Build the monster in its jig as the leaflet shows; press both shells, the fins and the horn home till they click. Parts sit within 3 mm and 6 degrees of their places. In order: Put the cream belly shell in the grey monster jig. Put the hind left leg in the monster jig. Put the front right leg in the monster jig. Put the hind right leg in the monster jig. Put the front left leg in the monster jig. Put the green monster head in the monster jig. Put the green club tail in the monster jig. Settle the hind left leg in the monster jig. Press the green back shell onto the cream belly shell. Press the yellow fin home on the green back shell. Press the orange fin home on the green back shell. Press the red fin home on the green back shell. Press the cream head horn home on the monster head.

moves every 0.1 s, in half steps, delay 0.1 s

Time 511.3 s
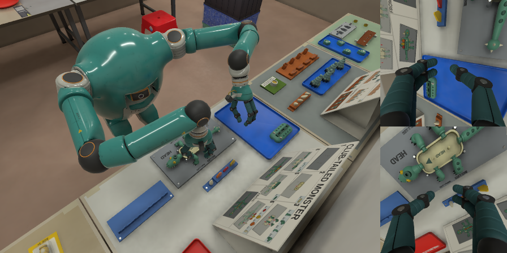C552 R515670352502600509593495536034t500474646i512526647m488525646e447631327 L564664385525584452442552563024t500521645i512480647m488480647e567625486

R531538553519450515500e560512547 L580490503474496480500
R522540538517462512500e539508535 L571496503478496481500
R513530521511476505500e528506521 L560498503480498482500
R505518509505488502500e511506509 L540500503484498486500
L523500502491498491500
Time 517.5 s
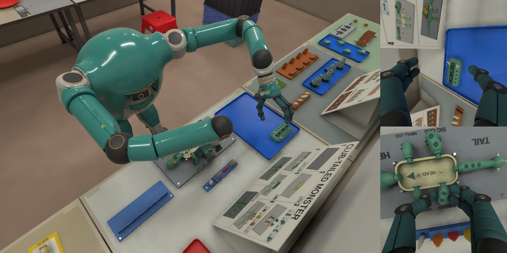C552 R521683363489596525580494559026t500477645i512521647m488519646e455636333 L592663387532582452445557560093t500557645i512447647m488447647e567626488

R477442463486502483500 L535514505529498518500t500493500i500512494m500512494
R466446443480504476500e429460453 L536518503529500518500t500492500i500513488m500512488
R460458432477504472500i500500499e417468450 L536524503529500518500t500491499i500513486m500512486
R458468428477504472500 L535530505531500518500t500491495i500511490m500511490
R456476428477504472500 L533540504531500518500t500491492i500510495m500510495
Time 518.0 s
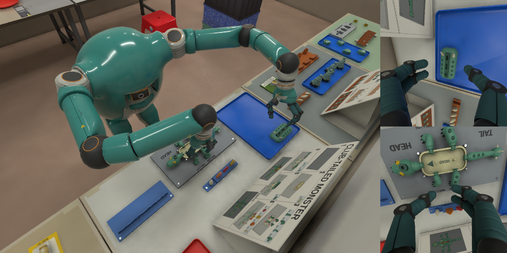C552 R515670351506599511580488559029t500477646i512523647m488522646e441628324 L600668389517595473437531571065t500548645i512466636m488466636e568628474

R456478423477506472500 L531548503526500516500t500490488i500509498m500510498
R456482423477506472500 L527556503523498512500t500488488i500506499m500506499
R457486426477504472500 L519550502517498510500t500490492i500505500m500505500
R457488426477504472500 L509536500511500505500t500493496
R455490425477506472500 L504520502t500495499m500502500
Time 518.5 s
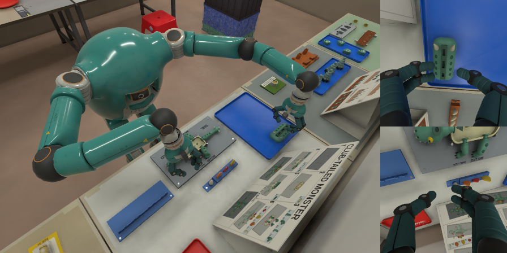C552 R502665328535593487578479559029t500477646i512523646m488522646e409628314 L607682390502600497434503575034t500529630i512478631m488478631e567633454

R455492425477506472500e398498498 Lt500495500
R457494424476504471500e397496504 Lt500495500
R458496427475504473500 Lt500495499i500502499m500502499
R460498434477504474500 Lt500499500i500501500m500501500
R466500443480504476500 Lt500499499i500502499m500502499
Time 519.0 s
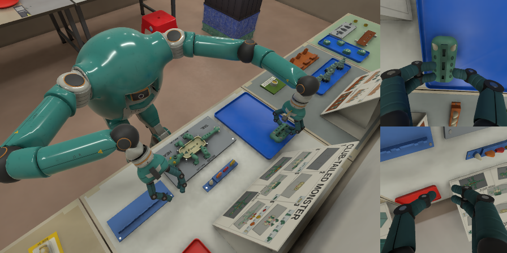C552 R491662308556576467574472561029t500477646i512523646m488522646e383627315 L608683391502600498434503575025t500522629i512480630m488480630e567633454

R477500459486504483500 Lt500499500i500499500m500499500
R485500474490502489500
hold
R499502497499500497500
hold
